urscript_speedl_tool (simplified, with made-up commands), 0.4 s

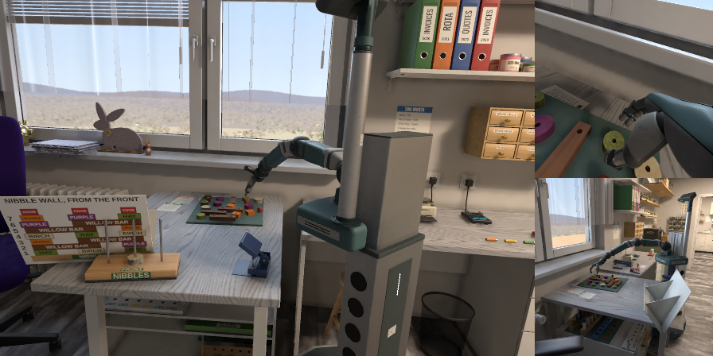R -93 527 1866, -44 90 2, 5 0 100, 56, tips 15 11 124, 24 82 125, 6 82 125. Base. Camera 1341, 1 23 97, 100 -4 0

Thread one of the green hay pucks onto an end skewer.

speedl(in_tool([-0.003, 0.001, 0.017, 0.00, 0.00, 0.00]), a=5)
rq_move(112)
set_thumb([0.000, 0.006, 0.000])
set_index([0.000, -0.006, 0.000])
set_middle([0.000, -0.005, 0.000])
set_base([0.000, 0.000, 0.000])
